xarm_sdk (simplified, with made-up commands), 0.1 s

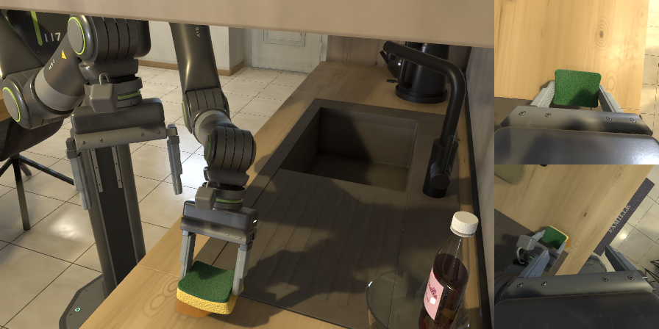R 653 -2 238, 19 0 -98, -14 -99 -2, 110. L 677 94 63, 30 -29 -91, -69 -72 0, 80. Camera 1175 -51 560, -80 34 -49, 39 92 -1
right.set_servo_cartesian([652.5, -1.6, 238.4, -178.6, -10.7, -8.2])
right.set_gripper_position(850)
left.set_servo_cartesian([677.4, 94.3, 63.0, 179.9, -25.0, -43.9])
left.set_gripper_position(616)

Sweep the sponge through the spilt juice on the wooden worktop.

right.set_servo_cartesian([652.2, -1.2, 238.4, -178.7, -10.7, -8.1])
left.set_servo_cartesian([677.7, 90.5, 62.5, 180.0, -25.4, -44.7])
left.set_gripper_position(610)
